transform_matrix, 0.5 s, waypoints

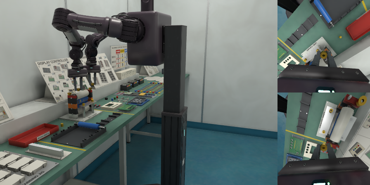R 489 -100 214, 0 0 -100, 92 40 0, 22. L 473 84 214, 0 0 -100, 70 72 0, 22. Base. Camera -420 1302 525, 37 -90 -22, -93 -38 -1
right matrix: -0.403 0.915 0.000 0.489 0.915 0.403 -0.002 -0.100 -0.002 0.000 -1.000 0.214; gripper: 0.022
left matrix: -0.715 0.699 0.002 0.473 0.699 0.715 -0.004 0.084 -0.005 -0.001 -1.000 0.214; gripper: 0.022
base: 0.000 0.000 0.000

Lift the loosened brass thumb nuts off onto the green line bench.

right matrix: 0.522 0.853 -0.002 0.410 0.853 -0.522 -0.003 -0.084 -0.004 -0.001 -1.000 0.174; gripper: 0.012
left matrix: 0.173 0.985 -0.001 0.417 0.985 -0.173 -0.005 0.109 -0.005 0.000 -1.000 0.188; gripper: 0.012
